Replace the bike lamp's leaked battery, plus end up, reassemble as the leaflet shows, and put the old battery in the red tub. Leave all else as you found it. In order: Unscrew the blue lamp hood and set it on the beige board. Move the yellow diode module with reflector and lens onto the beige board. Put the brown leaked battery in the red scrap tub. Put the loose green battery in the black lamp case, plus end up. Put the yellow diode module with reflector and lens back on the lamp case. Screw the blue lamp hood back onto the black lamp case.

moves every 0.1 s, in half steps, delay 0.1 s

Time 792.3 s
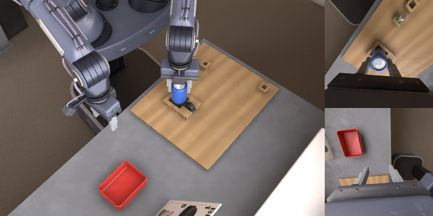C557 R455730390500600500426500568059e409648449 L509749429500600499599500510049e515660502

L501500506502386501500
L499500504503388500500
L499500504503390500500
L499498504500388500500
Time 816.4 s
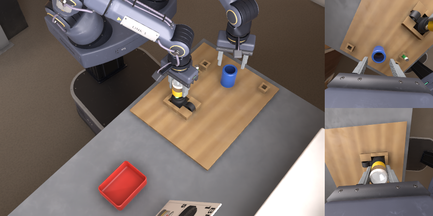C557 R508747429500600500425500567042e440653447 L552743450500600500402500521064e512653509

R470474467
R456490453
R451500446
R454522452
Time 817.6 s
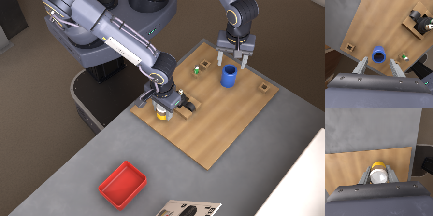C557 R496761415500600500425500567042e436658439 L552743450500600500402500521064e512653509

hold
R500508500
R500518500
R499520502
R499514502500500500516
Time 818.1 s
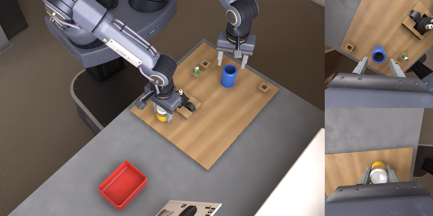C557 R496764415500600500425500567042e437659439 L552743450500600500402500521064e512653509

R499508502
hold
hold
hold
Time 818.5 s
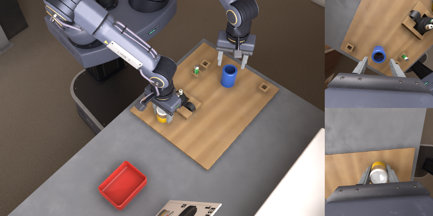C557 R496765415500600500425500567057e438659438 L552743450500600500402500521064e511653509

hold
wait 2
R499478502
R499456502
R500434503
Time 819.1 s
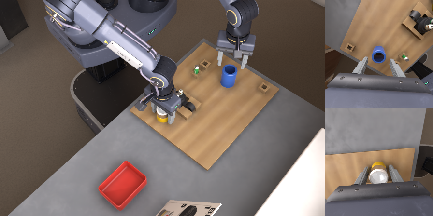C557 R496762415500600500425500567058e436658439 L552743450500600500402500521064e511653509

R502422504
R508426512
R518442522500500500474
R532466537
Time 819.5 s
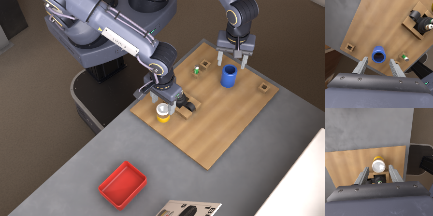C557 R497748416500600500425500567058e433653444 L552743450500600500402500521064e512653509

R543484551
R546496554
R540502549
R529510534
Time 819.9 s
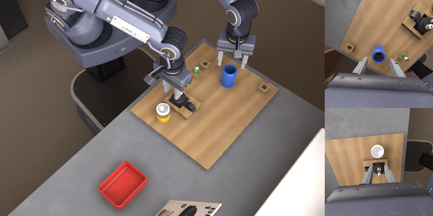C557 R506745425500600500425500567032e439653446 L552743450500600500402500521064e512653509

R516516521
R507512511
hold
hold
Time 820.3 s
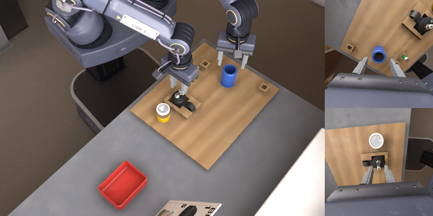C557 R509748429500600500425500567032e441653446 L552743450500600500402500521064e512653509

R499500502
hold
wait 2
R505514507
R510528513
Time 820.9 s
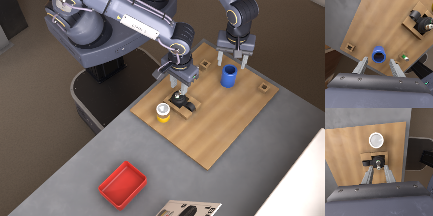C557 R509749430500600500425500567032e442654446 L552743450500600500402500521064e512653509

R508534512
R502528507
R499514502
hold
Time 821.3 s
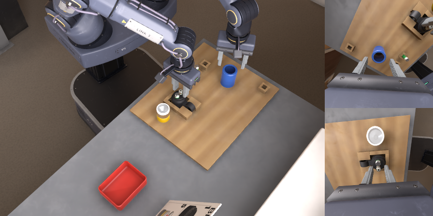C557 R510755431500600500425500567032e444656445 L552743450500600500402500521064e512653509

hold
R499500502500500500477
hold
hold
hold
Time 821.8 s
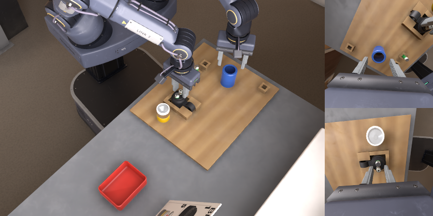C557 R510755431500600500425500567017e445656445 L552743450500600500402500521064e512653509

hold
hold
hold
R499498502500500500495
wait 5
R499480502
R499460502
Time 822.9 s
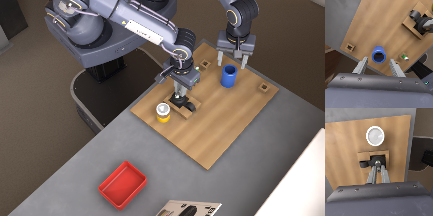C557 R510754431500600500425500567013e444655445 L552743450500600500402500521064e512653509

R500446503
R499444502
R498436499
R495434493
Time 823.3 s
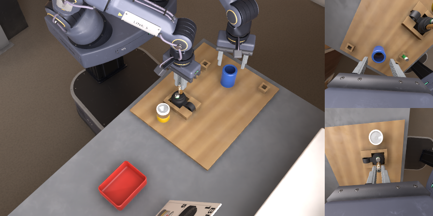C557 R510742431500600500425500567013e440652448 L552743450500600500402500521064e512653509

R483448476
R471468453
R458488429
R448498413 L495500503498502499468
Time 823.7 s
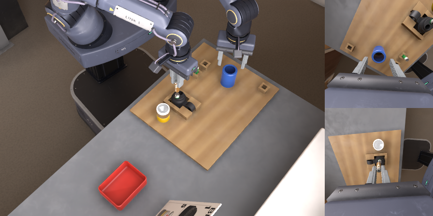C557 R505735422500600501425500567013e435651447 L552743450500600500402500521064e512653509

R439502401 L477500509498512499500
R436502398 L452500517500526500500
R439502401 L422500526500542500500
R439502401497500500500 L401504532500554500500
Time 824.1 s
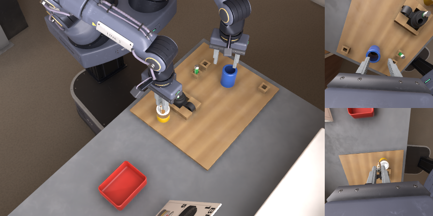C557 R492735401500600501425499567013e430654442 L543744453500600500407500538038e508649513

R439502401 L402504534500552500500
R439504398 L422508529500544500500
R439504398 L452520517502528501500
R442504400 L474528510502514501500
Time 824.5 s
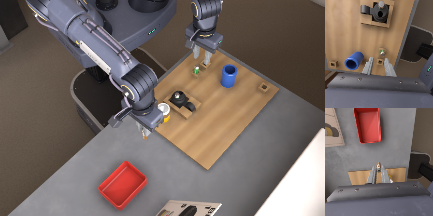C557 R480736379500600500425500566013e427660435 L527746458501600500424501565032e503644519

R444502405 L491520505
R446504411
R455510426 L500500503
R466520444
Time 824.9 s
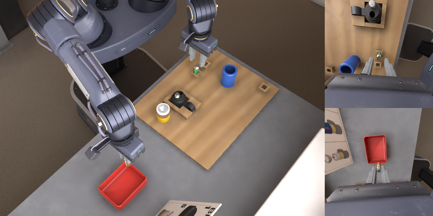C557 R469738360500600500425500567013e427670427 L525749458500600500425500566032e503645518

R477528465
R490530487
R497520497
hold
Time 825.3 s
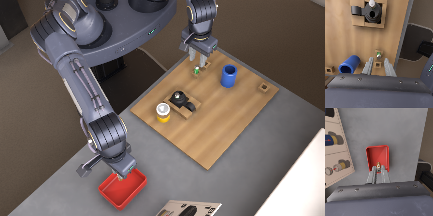C557 R465744355500600500425500567013e428675423 L525749458500600500425500566032e503645518

R502498504
hold
L499502502
L499518502
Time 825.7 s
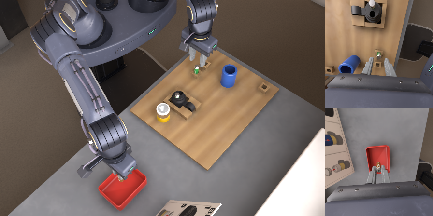C557 R466744355500600500425500567013e428675424 L525749458500600500425500566032e503645518

L497532503
L499536504
L500528503
L502516501
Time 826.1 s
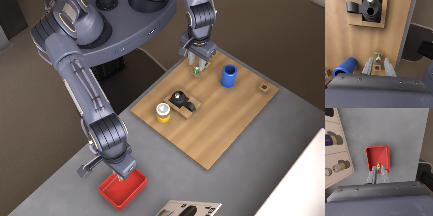C557 R466744355500600500425500567013e428675424 L525756458500600500425500566032e503647515

hold
hold
L500498503500502500477
hold
hold
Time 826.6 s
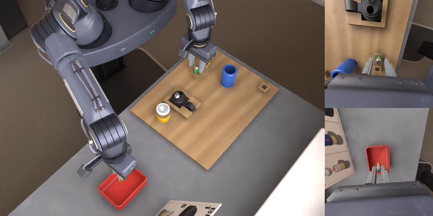C557 R466744355500600500425500567013e428675424 L525757458500600500426500567032e504647514

hold
hold
hold
hold
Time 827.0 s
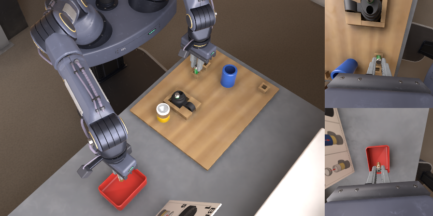C557 R466744355500600500425500567013e428675424 L525757458500600500426500567013e504647514

hold
L500500503500500500495
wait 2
L500480503
L499458502
L499432502
L497422497
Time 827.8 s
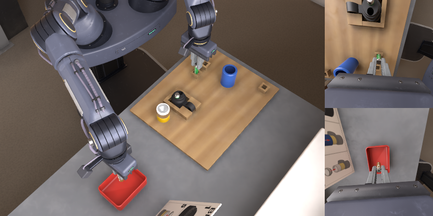C557 R466744355500600500425500567013e428675424 L525751458500600500426500567013e503645518

L488426477
L474440453
L459466427500500500500
L450486412
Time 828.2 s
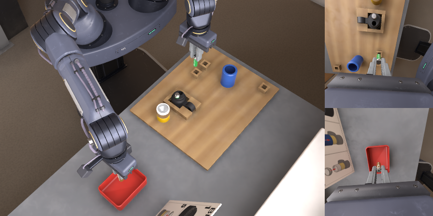C557 R466744355500600500425500567013e428675424 L521737451500600501426500567013e500645517

L452498414
L457502423
L468514445
L483528468
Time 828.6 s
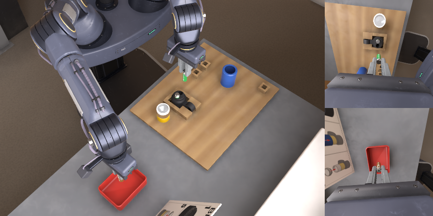C557 R466744355500600500425500567013e428675424 L512737434500600501426500567013e495653505

L493534486
L497534497
L500522503
hold
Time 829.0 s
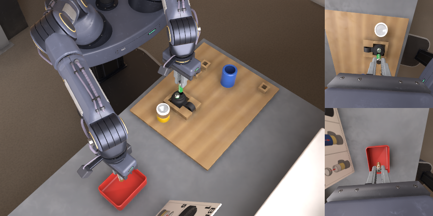C557 R466744355500600500425500567013e428675424 L510744431500600500426500567013e495656502

hold
L500498503
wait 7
L502500504
L502502504
L500506503
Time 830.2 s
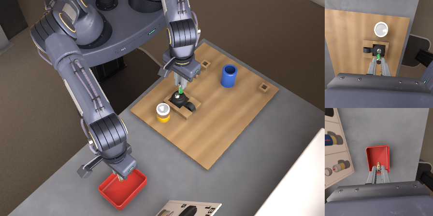C557 R466744355500600500425500567013e428675424 L510745431500600500426500567013e495656502

L500508503
L500510503
L500510503
L500510503
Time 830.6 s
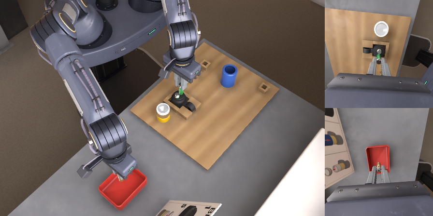C557 R466744355500600500425500567013e428675424 L511747431500600500426500567013e495657501

L500510503
L500510503
L500510503
L500510503
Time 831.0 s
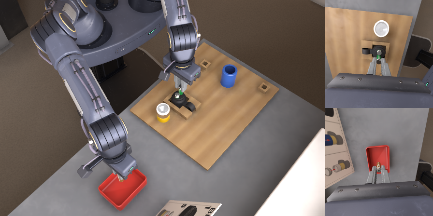C557 R466744355500600500425500567013e428675424 L511749431500600500426500567013e495657501

L500510503
L500510503
L500510503
L499510502
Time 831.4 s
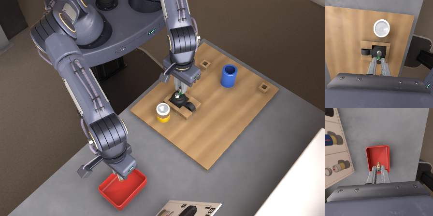C557 R466744355500600500425500567013e428675424 L511752431500600500426500567013e495658500

L499510502
L500510503
L500508503
L500506503
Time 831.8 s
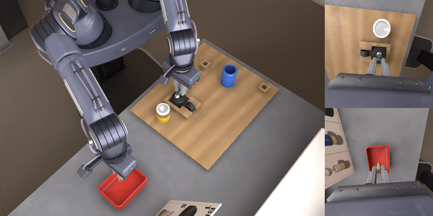C557 R466744355500600500425500567013e428675424 L510754431500600500426500567013e495659499

hold
L500500503
hold
hold
L500500503500500500519
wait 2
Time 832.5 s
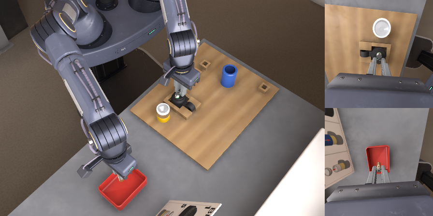C557 R466744355500600500425500567013e428675424 L510755431500600500426500567013e495659499

hold
hold
hold
L500486503500500500526
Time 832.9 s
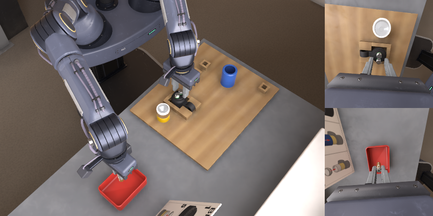C557 R466744355500600500425500567013e428675424 L510755431500600500426500567032e495659499

L500468503
L497454497
L489454488
L473468473
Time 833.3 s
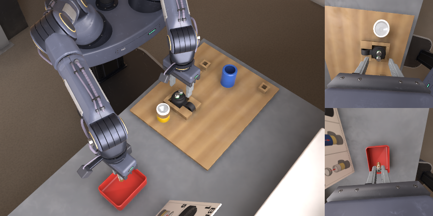C557 R466744355500600500425500567013e428675424 L510748430500600500425500567058e495657501

L457486454
L446496443
L448500444
L459506456
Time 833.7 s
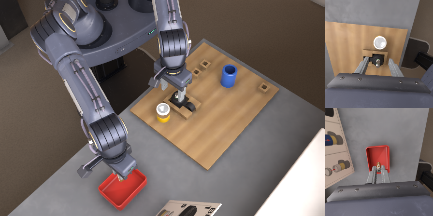C557 R466744355500600500425500567013e428675424 L501746420500600501426500567058e490665494

L473516473
L487518487
L497508497497500500500
hold
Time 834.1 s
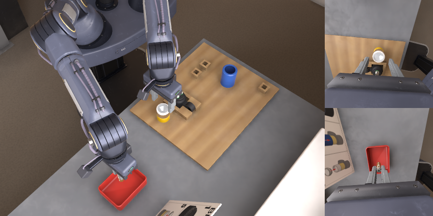C557 R466744355500600500425500567013e428675424 L496749415500600501426500567058e489670490

L500498503
hold
hold
hold
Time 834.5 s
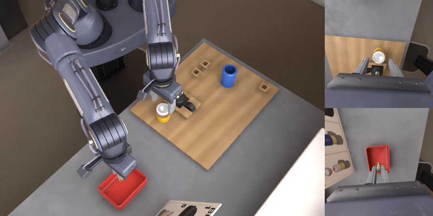C557 R466744355500600500425500567013e428675424 L496749415500600500426500567058e489669491

L500516503
L500538503
L500560503
L500566503
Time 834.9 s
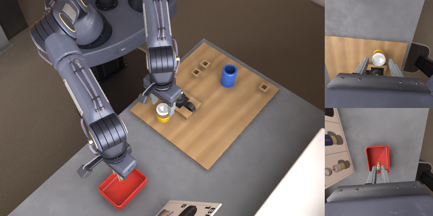C557 R466744355500600500425500567013e428675424 L496756414500600500426500567058e489672489

L500558503
L500538503
L499516502
L499504502
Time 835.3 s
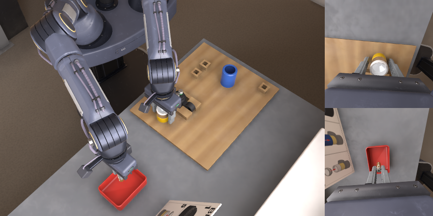C557 R466744355500600500425500567013e428675424 L496765415500600500426500567058e489675487

hold
L500498503500500500479
hold
hold
hold
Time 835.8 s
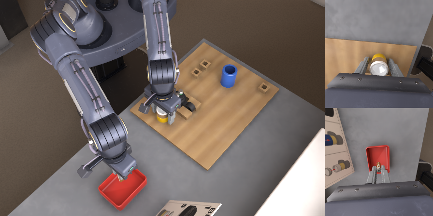C557 R466744355500600500425500567013e428675424 L496765415500600500426500567048e489675487

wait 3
L500498503500500500492
hold
hold
L500476503
L500452503
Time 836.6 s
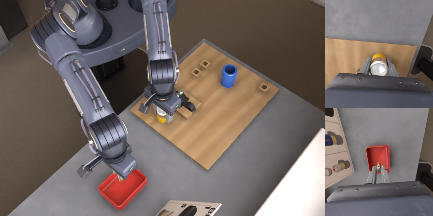C557 R466744355500600500425500567013e428675424 L496764415500600500426500567042e489675487

L499426502
L502420504
L511424515
L526442529
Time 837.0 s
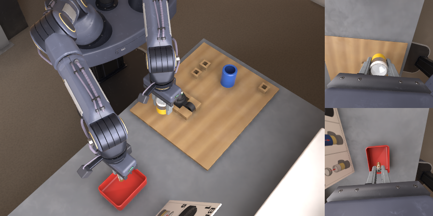C557 R466744355500600500425500567013e428675424 L497749415500600500426500567042e489669491

L539466547
L548486558
L547500557
L539508547
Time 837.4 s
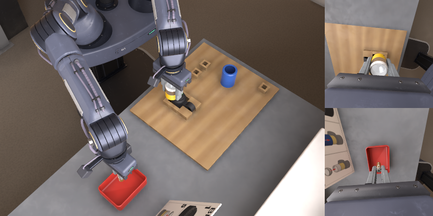C557 R466744355500600500425500567013e428675424 L506745425500600500426500567042e493659499

L524518530
L513526516
L505520507
hold
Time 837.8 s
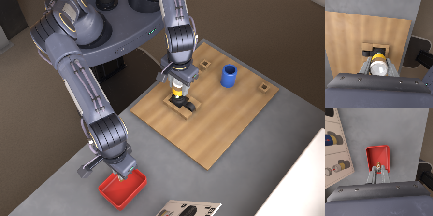C557 R466744355500600500425500567013e428675424 L509749429500600500426500567042e495658500

hold
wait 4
L499500502
L500504500
L500506500
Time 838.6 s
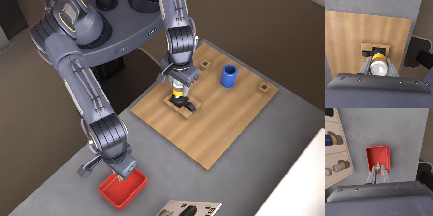C557 R466744355500600500425500567013e428675424 L509749429500600500426500567042e494658500

L500508503
L500508503
L500508503
L499508502
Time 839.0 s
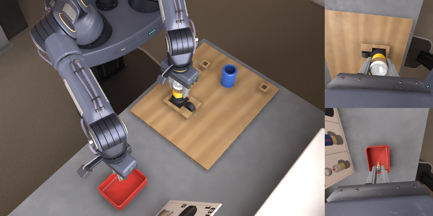C557 R466744355500600500425500567013e428675424 L509751429500600500426500567042e495659499

L499510502
L500510503
L500510503
L500508503
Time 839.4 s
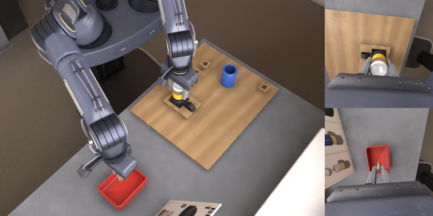C557 R466744355500600500425500567013e428675424 L509753429500600500426500567042e495660498

L500508503
L500506503
hold
hold
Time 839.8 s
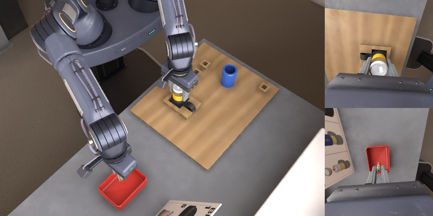C557 R466744355500600500425500567013e428675424 L509755429500600500426500567042e495660498

L500500503500500500516
hold
hold
hold
L500494503
